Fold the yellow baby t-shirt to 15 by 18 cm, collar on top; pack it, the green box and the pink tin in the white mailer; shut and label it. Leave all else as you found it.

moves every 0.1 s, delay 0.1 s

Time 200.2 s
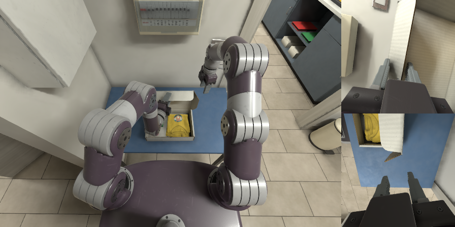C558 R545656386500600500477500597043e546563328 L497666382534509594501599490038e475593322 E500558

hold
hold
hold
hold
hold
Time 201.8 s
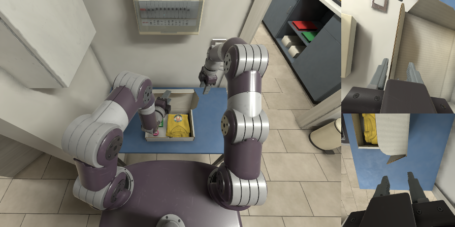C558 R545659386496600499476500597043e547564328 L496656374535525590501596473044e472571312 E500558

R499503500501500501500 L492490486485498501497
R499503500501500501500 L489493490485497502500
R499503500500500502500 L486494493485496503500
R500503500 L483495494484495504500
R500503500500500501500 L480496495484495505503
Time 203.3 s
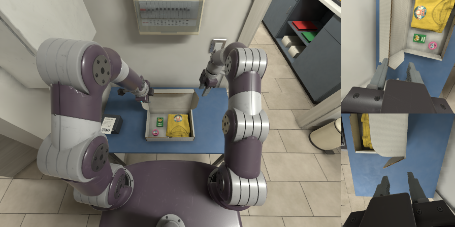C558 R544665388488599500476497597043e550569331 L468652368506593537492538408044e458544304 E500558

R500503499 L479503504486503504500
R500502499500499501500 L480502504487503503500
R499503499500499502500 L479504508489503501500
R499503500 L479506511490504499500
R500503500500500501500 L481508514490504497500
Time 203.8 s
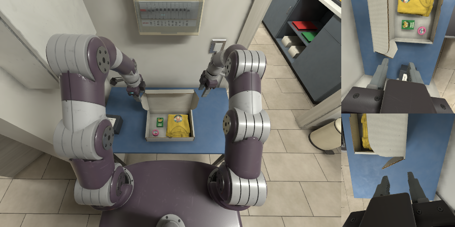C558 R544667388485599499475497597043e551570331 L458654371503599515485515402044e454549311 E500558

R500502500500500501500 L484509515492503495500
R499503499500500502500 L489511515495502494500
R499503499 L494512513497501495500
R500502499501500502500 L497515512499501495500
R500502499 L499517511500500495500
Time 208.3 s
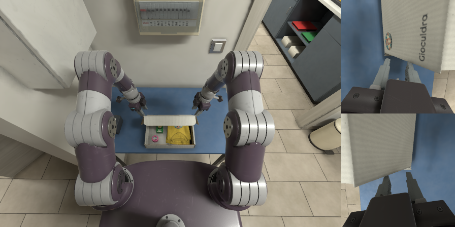C558 R535684366479598499475496597037e548569329 L460684364521598500481504402037e449569327 E500558

R499502498 L502503498
hold
hold
R500501498501496500500 L501502498502504500500
R500501497502492500503 L501501498503508500503
R501501497503488500500 L500501497502512500500
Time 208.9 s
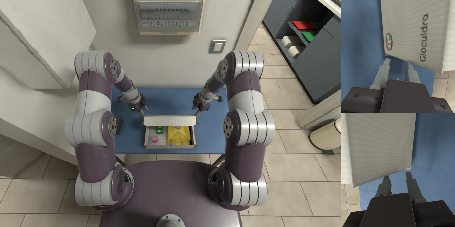C558 R535685365479598499471495595038e548569328 L461685364521598501477506403037e450569327 E500558

R502499498503485500503 L498499498502516500500
R503499497502484499500 L497499497502517501500
R503499496501484499503 L498499497502516501506
R502499496501485499500 L498499497502514501500
R502500496502487499504 L498500496502513501504
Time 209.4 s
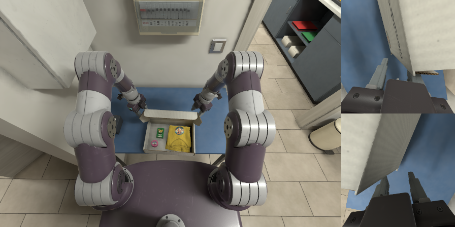C558 R536685364480598496445492583046e548569328 L460685362520598498450508414046e449569326 E500558

R502501496503488500500 L498501496503512500500
R503502496504489501504 L498501496504511499503
R503502496504491501500 L498501496504510499500
R502502496503493501500 L498502496503508499500
R501501497503495501500 L498502496502505499500
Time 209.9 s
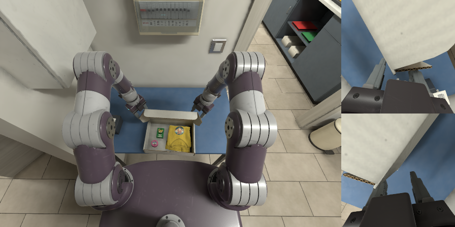C558 R537686362480598498430488570054e549569328 L459685361520598499434513426053e449569326 E500558

R501501497502496501500 L499501498502503499500
hold
L500499499500501500503
hold
hold
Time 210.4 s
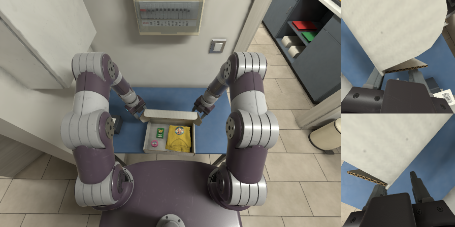C558 R538686362479598499426485566054e549569327 L458686360521598500430515431056e448569326 E500558

hold
hold
R501496497 L500497499500501499500
R501493495501501500500 L501494499500503499500
R502491493 L502490500501504500500
R502489492501501500497 L502488500501504500497
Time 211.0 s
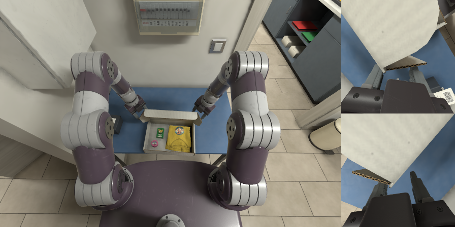C558 R538684360479598500427484566054e550567325 L459684361522598500427516433056e448568325 E500558

R502488492501502501500 L502489500500504500500
R502490493500503501500 L502490500
R502491494499503500500 L502491500
R501492495499503500500 L501492499
R501494495499504500500 L501494498500499500500
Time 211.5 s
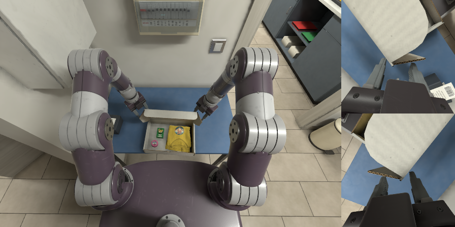C558 R539679357478598502431484570051e550562322 L459679361521598499425516436053e449564323 E500558

R500495495499504500500 L501495498499498500500
R500496496498505500500 L501496498499496501500
R499497496497507500500 L501497498499493501500
R499498497498509500500 L501498497498491500500
R498499497498511500500 L502498496498490500497
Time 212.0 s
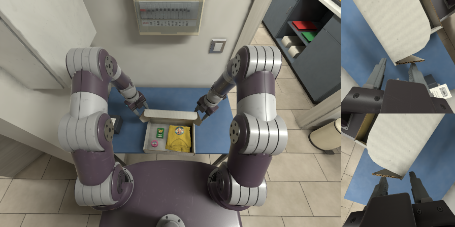C558 R539677355479598501438486577051e550560321 L460677361521598499430514430053e449563322 E500558

R498499496498511500500 L502498496498489500500
R498499496497511500500 L502499496497488500500
R497499496497512500500 L502499496497488500500
R497499496498513500497 L502499496497488500500
R497499497498513501500 L503499496498488500500
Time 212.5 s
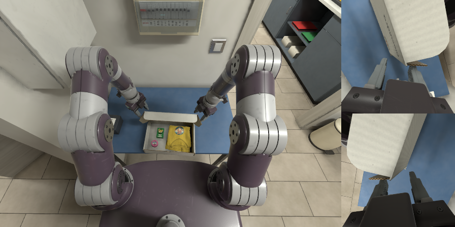C558 R538677354479598501459490591051e549559320 L461677359521598499449510414050e450562321 E500558

R497499497498512501496 L503499496498488500497
R497499497497511500500 L503499496497488500500
R497499497497511500500 L502499497497489500496
R497499497498510500500 L502499498498490500500
R498499498499509500500 L502499498499491500500
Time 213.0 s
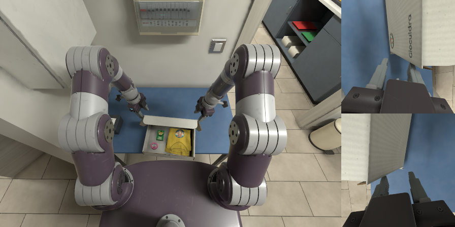C558 R537677353479598501478494597047e549559320 L462677358521598499467506406046e451561321 E500558

R498499498499507501500 L502499497499493500500
R498499498499505501497 L502499497499495500500
L503499498499497499500
hold
L502500498
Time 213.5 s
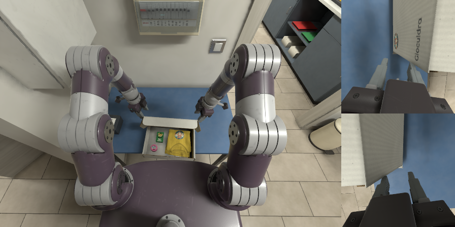C558 R537677353480598501487496599045e548558320 L463677357521598499476504403046e451561321 E500558

hold
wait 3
R499499499500500501503 L501499499500501500500
R500498500500499501505 L500499500500503500503
R501497501501497500500 L500498501501504499500
R502497502502494500503 L498497502502506499503
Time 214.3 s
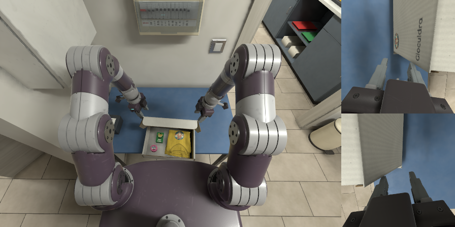C558 R537677353479598501486496599050e548558320 L463677358520598499474504403049e451561321 E500558

R503496502502493500500 L497496502502507499500
R504496501502492500504 L497496502502508500504
R504496502502491500500 L498496502502509500500
R503496502502491500504 L498496502502509500505
R503496501502490500500 L498496502502510500500
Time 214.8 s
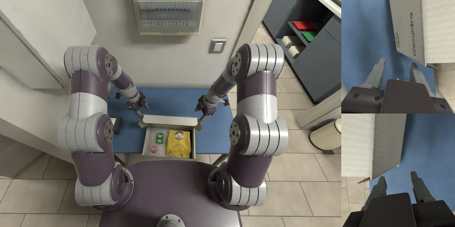C558 R538675355479598501470493595061e550558319 L461675359521598499459508409061e450561321 E500558

R503496500502490500504 L498496502502510500504
R502496500502490500500 L498496502502510500500
R502496500503490500504 L498496501502510500504
R502497500502491500500 L497496500502509500500
R502496500502492500504 L497496500502508500504
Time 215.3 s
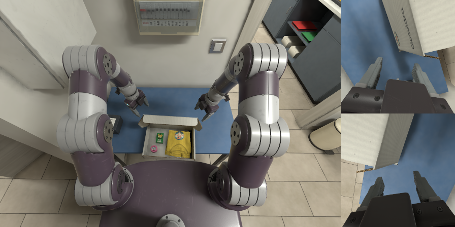C558 R540673355479598501454489588069e550557318 L460673361521598498444510418069e450560320 E500558

R502496500502492499500 L498497500502508499500
R502496499502492499503 L498497499502508499500
R502497499502493500500 L498497499502507500500
R502497499501494500500 L498497499502506500504
R502497499501496500500 L499497499501504500500
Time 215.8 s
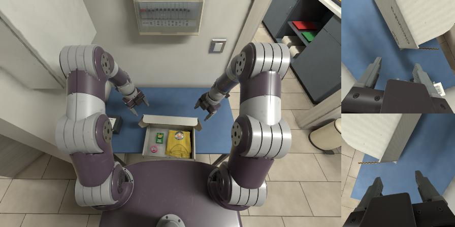C558 R541672355479598501442486580076e551556317 L459672361521598499433514427073e449560320 E500558

R501498498501497500500 L499497499500503500500
L499498499
R500499499
hold
hold
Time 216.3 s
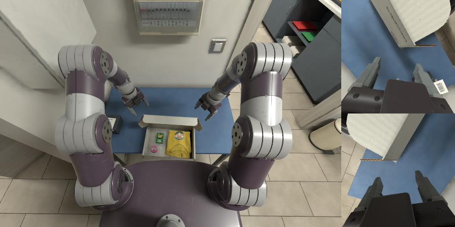C558 R541671355479598501438486577076e551556317 L458671361521598498429514431077e448559319 E500558

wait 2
R500501496 L500501496
R500503492 L500503492
R500504489500501500500 L500504489
R499505486500501500503 L500505487
R499504486 L500505486500499500500
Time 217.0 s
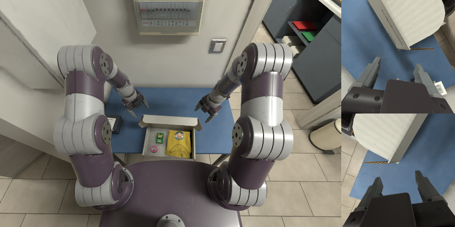C558 R541673352479598501438486577077e551556316 L458673358521598499429514431077e448559319 E500558

R499504487 L500503487
R498503488 L500502488
R498502489499501500500 L501502489
R498501490 L501501490
R497500490500501500503 L502500490500499500504
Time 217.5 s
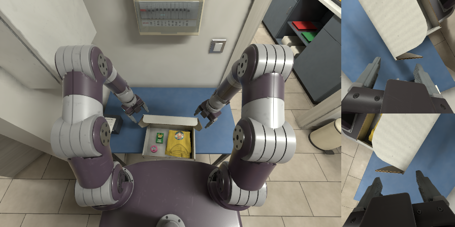C558 R540675345479598501439486578079e551556315 L459675351521598499430514430077e448558317 E500558

R495499491 L504499491
R493498492500501500503 L506498491500499500500
R492498494500502500500 L507498493500498500500
R491498496 L507498495499498500500
R493498497499501500500 L506498496499499500500
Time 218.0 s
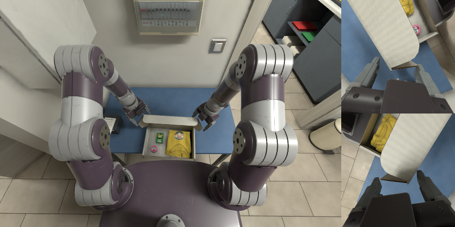C558 R537675342479598502441486580083e549555313 L461675348521598499432514428081e450557316 E500558

R495498498499501500500 L505498497500499500500
hold
R499499499
hold
R500499499500500500496 L500499499500500500496
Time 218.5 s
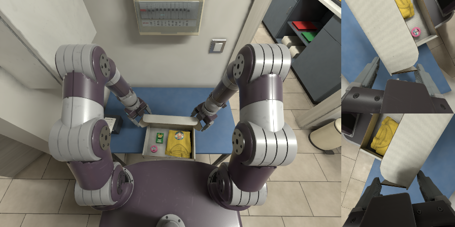C558 R535674342479598501442487580083e547554313 L463674347521598499432514428081e451556315 E500558

hold
L500500499500500500496
R500500499500500500496
L500499499500500500496
R500499499500500500496
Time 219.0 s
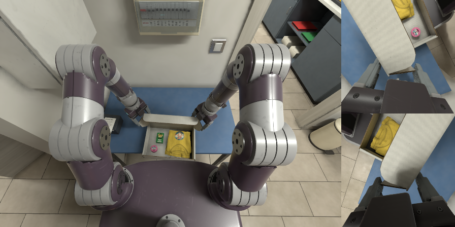C558 R535674342479598501442487580075e547554313 L463674347521598499433514427073e451556315 E500558

L500499499500500500496
hold
R500499498500500500506
hold
L501500498500501500506
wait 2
R500499501 L501499501
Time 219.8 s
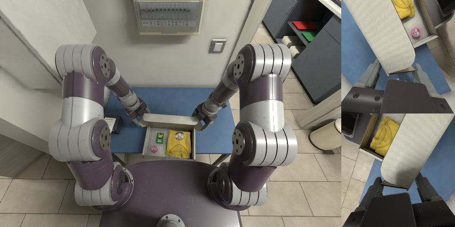C558 R535674342479598501443487581073e548554313 L463674347521598499433514427072e451556315 E500558

R500500504 L501499503
R500500507 L501500506500500500500
R500500510501500501500 L501500508500499499500
R500501511 L501501509500499499500
R500501511500500501506 L501501509500499500500
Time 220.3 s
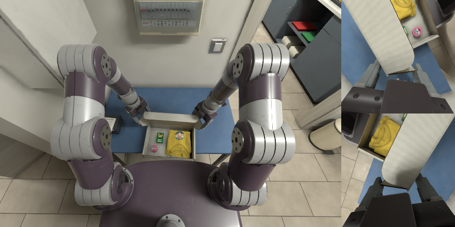C558 R535674346479598501443487581073e548555315 L463674351522598499434514426071e451557317 E500558

R499501510 L501501509500498500500
R499502511500501500500 L501502509500498499500
R498502511 L502502509500498499506
R498502511500500501506 L502501509500498499500
R497502510500500501500 L502501509500498499500
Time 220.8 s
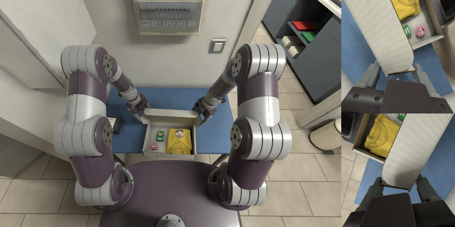C558 R535674351478598501445487582072e548557318 L464674355522597499437513424070e451559319 E500558

R497501510500501501500 L502501508500498499506
R497501510500501501506 L502501508500497499500
R497501511500501502500 L502501507500497499500
R496501510500501502500 L503501508500496498509
R496501510500502502507 L504501508500496498508
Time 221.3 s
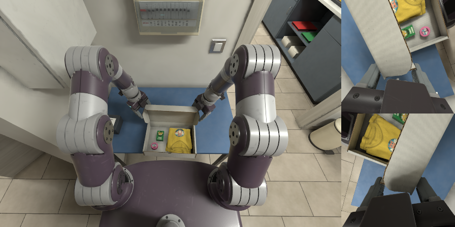C558 R535674356476597500447487584069e548559320 L464674359524597499441513420068e451561321 E500558

R495501510500502502500 L504501508500496498500
R496501510500502502500 L503501507499496498500
R496501510500502502500 L503501507499496498500
R496502508500502503507 L503501507500496498500
R496501508500503502500 L503501506500496498500
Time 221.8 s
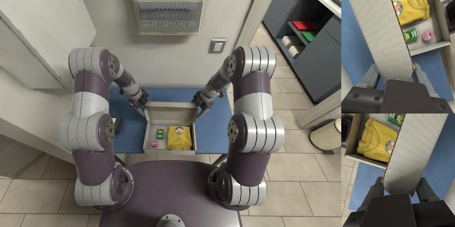C558 R533675362473596500451487586067e548562323 L466675364527596499448513415067e451563323 E500558

R497501507500503502500 L503500506500496498500
R497501507500502502500 L503500506500496498507
R497501507500502502500 L503500505499496498500
R497501506499503502508 L503500504499496498500
R497501505499503502500 L503500504499497498507
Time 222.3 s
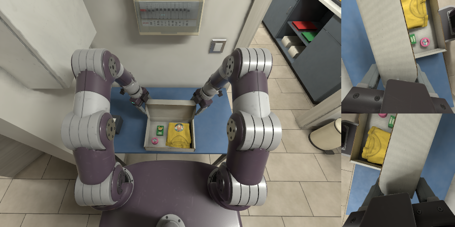C558 R531676366470595500456486589065e549564325 L467676367530595500456514412065e450565324 E500558

R498500505500502502500 L503500504499497498500
R498500505500502501500 L503501503499497498508
R497500504499503501508 L503501502499497499500
R497500503499502502500 L503501502499497499500
R498500502500501502500
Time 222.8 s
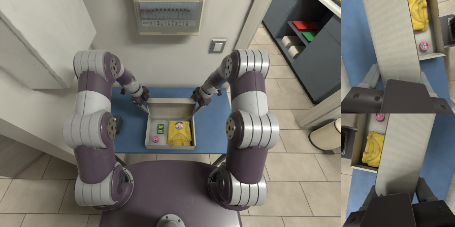C558 R530676369467594500461487591062e549567327 L469676370533594500462513408063e450568326 E500558

R499500501500501501500 L501500501500499499500
L501499500500499499490
hold
R500499500500500500490 L500499498500501500506
hold
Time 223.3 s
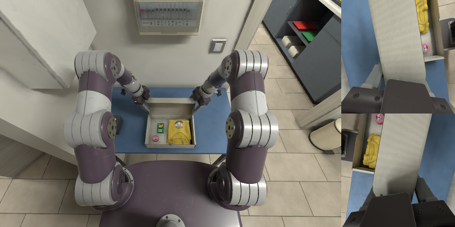C558 R530677370466594500462487592062e549567327 L469676370535594501465514407056e450568326 E500558

R500499499500500500510
R500499498500499500506
R500499499500500500500 L500499499
hold
hold
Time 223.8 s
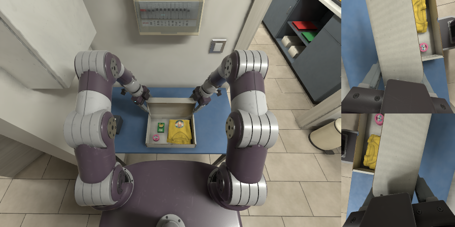C558 R530676370465594500463487592062e549567327 L469676370535594500464513408063e450568326 E500558

hold
R501499499500500499492 L499499498500499501497
R501499498500501499500 L499499498500499501490
R503499497500501498500 L498499498499499502490
R505499496499502497494 L496500497499499503500
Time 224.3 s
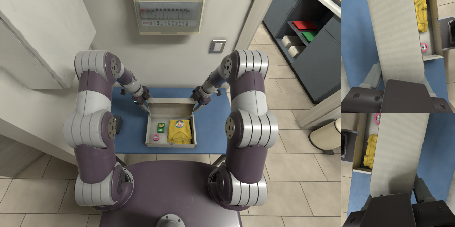C558 R530676370466594500464487592058e549567327 L469676370534594501465513407057e450568326 E500558

R505499496499502497500 L495500497499498503500
R505500496499502497493 L494500497499498503492
R506500495499502497495 L493500496499498503500
R506500495499503497497 L494500495500497503500
R505500495499504497500 L495500494499496503497
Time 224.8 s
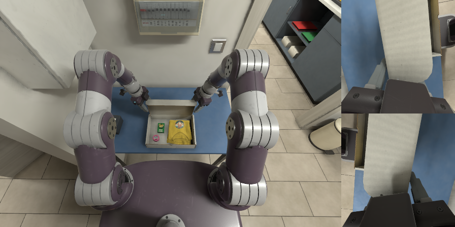C558 R532677368471596500467490594050e549566326 L467677369529596500468510406049e450567325 E500558

R504501494499505497500 L496501494498495503500
R504502493498506498500 L496502494498494503500
R504502493498506498500 L496502493499494502500
R503502492499504499500 L497502492499495501500
R501503491499503500500 L499503491
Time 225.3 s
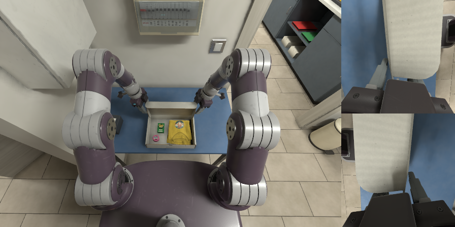C558 R535678366475597500476494597047e549565325 L464678366525597500477506403046e451566324 E500558

R500504491 L500503491499499500500
R500504492500501500500 L500504491499499500500
R500505492500501500500 L500505492
R500505491 L500506492500499500503
R500506491 L500506492
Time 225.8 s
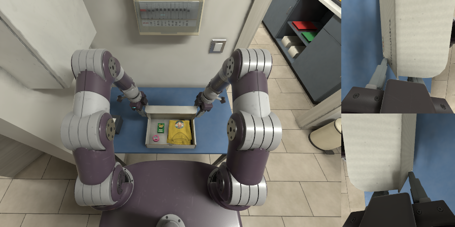C558 R536680362476597500479494598047e549565325 L464680362524597500479505402046e450565324 E500558

R500505493500501500503 L500505492500499500500
R500504494 L500503494
R499503495 L500502496
L501501497
hold
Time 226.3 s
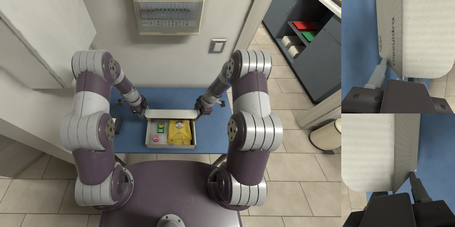C558 R536683359476597500480495598050e549566325 L464683359524597500481505402049e450566324 E500558

hold
hold
hold
R500501497500501500500 L500501498
R500503495 L500503496
R500506492499501500500 L500506494
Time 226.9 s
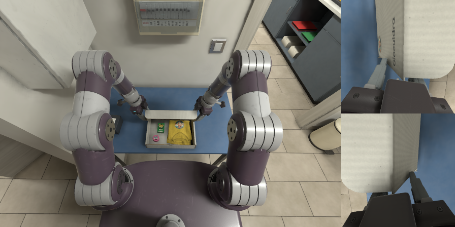C558 R536683358476597501481495598050e549566325 L464683359524597500481505402050e450566324 E500558

R499508491499501500503 L500508492500499500503
R499510491 L500509491
R500510491 L500509491499500500503
R500509492 L500509492
R500510492 L500509494500499500500
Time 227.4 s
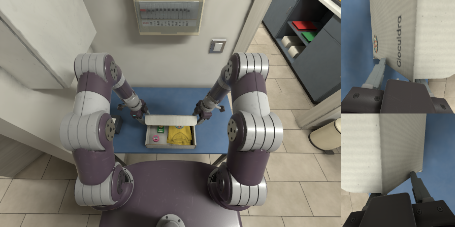C558 R536688354476597500482495598054e549568325 L463688355524597500481504402055e450569325 E500558

R500510493499501500503 L501510494
R500510493499501500505 L501510494500499500504
R500510495 L500509495
R500510495 L500509495
R499509495 L500509496
